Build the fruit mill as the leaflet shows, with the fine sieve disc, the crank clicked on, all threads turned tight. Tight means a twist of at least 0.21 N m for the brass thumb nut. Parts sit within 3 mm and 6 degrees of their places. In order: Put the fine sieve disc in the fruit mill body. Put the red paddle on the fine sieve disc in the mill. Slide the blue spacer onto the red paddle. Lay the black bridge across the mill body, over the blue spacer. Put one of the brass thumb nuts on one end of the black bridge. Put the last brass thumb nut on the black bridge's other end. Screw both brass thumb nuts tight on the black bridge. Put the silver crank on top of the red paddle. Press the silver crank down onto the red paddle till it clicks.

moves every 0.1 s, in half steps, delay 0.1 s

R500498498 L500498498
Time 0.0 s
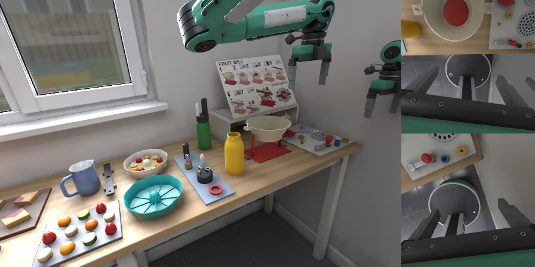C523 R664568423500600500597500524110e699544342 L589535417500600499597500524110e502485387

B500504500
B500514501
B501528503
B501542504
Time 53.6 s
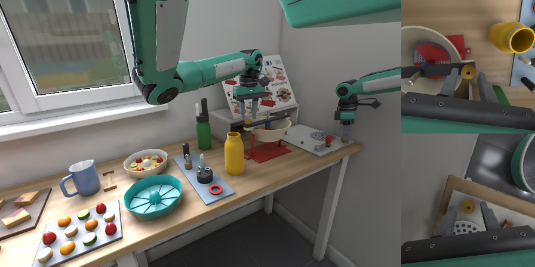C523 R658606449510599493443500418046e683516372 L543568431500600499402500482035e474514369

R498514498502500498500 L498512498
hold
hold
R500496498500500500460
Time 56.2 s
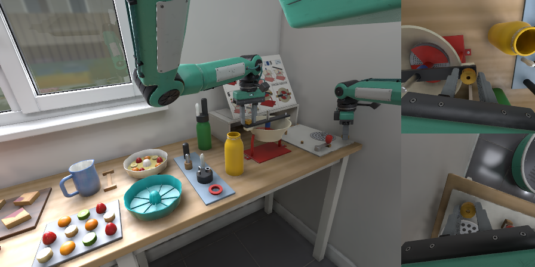C523 R656600449511599494445501416027e662534360 L543570431500600499402499482035e474514369

R438418503500476502500
R432418504500472502500
R434418502498472500500e499492526
R434420502500472500500e497490532
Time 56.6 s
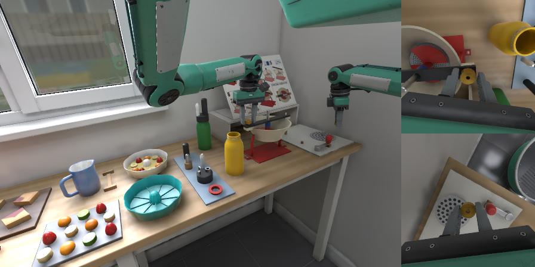C523 R642581450511599496463501407027e662533363 L543570431500600499402499482035e474514369

R432420504500472500500e492490537
R424424502500472502500
R418432503500472502500
R409446503500472500500 L498498498
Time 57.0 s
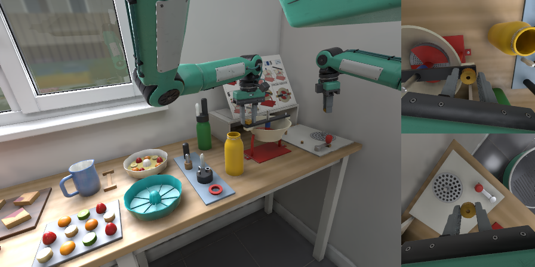C523 R626565451511599499483501401027e659532370 L543570431500600499402499482035e474514369

R405458504500472500500
R399474503498472500500
R397486505500472500500e450498545
R401494505500474502500e451496539
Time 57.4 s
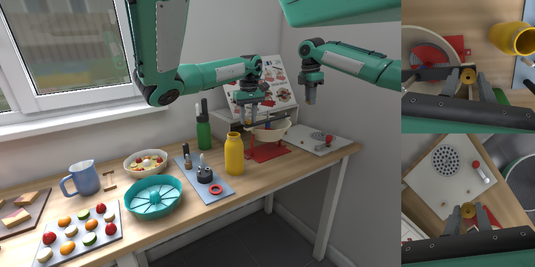C523 R606559453512599501504500400027e649531379 L543570431500600499402499482035e474514369

R413496504500478502500
R434496502500482502500
R457496499502488500500
R480496498
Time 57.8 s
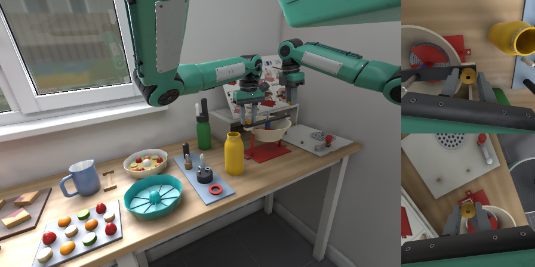C523 R591559454511599502517500401027e642531384 L543570431500600499402500482035e474514369

hold
hold
hold
hold
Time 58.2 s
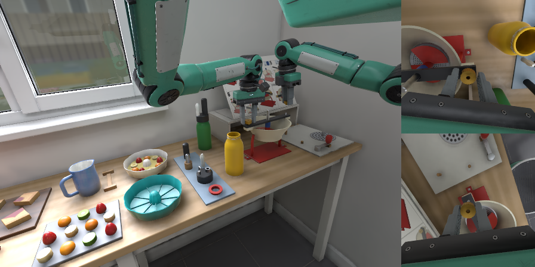C523 R591559454511599502518501402027e641531384 L543570431500600499402499482035e474514369

R497514497
R494530499
R494538499500500498500
R497536497
